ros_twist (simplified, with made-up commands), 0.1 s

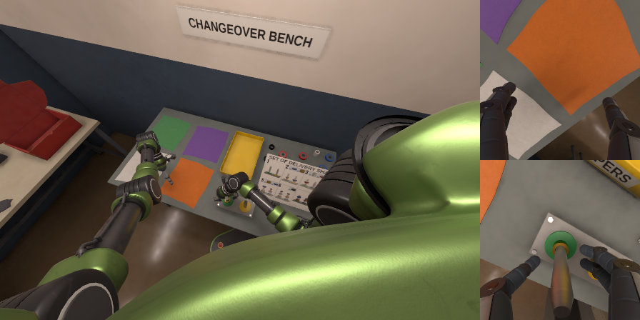R 339 -42 74, 0 0 -100, -10 -99 0, 60, tips 0 -39 145, 12 38 146, -12 38 146. L 600 221 124, 0 0 -100, -100 0 0, 126, tips 0 75 145, 12 -74 147, -12 -74 147. Base. Head -22 62. Camera 94 -24 981, 43 -18 -88, -37 -93 0

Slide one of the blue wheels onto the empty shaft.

right_twist: {linear: {x: 0.001, y: 0.002, z: 0.152}, angular: {x: 0.00, y: 0.00, z: 0.00}}
right_gripper: {position: 0.069}
right_thumb: {thumb_x: 0.000, thumb_y: -0.042, thumb_z: 0.000}
right_index: {index_x: 0.000, index_y: 0.032, index_z: 0.000}
right_middle: {middle_x: 0.000, middle_y: 0.031, middle_z: 0.000}
left_twist: {linear: {x: 0.000, y: 0.000, z: 0.000}, angular: {x: 0.00, y: 0.00, z: 0.00}}
left_gripper: {position: 0.126}
left_thumb: {thumb_x: 0.000, thumb_y: 0.000, thumb_z: 0.000}
left_index: {index_x: 0.000, index_y: 0.000, index_z: 0.000}
left_middle: {middle_x: 0.000, middle_y: 0.000, middle_z: 0.000}
cmd_vel: {linear: {x: 0.000, y: 0.000}, angular: {z: 0.00}}
head: {pan: 0.00, tilt: 0.00}
